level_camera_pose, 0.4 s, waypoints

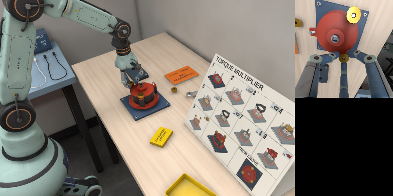R -168 691 995, 1 100 0, -99 1 -13, 26, tips 0 -21 146, 19 10 147, -18 10 147. Base. Camera 791, -8 62 78, 99 14 0
R458673499501600500401501487026t500500500i500500500m500500500 B500500500

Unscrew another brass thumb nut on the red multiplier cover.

R458672499501600500432500573032t500497500i502502500m497502500
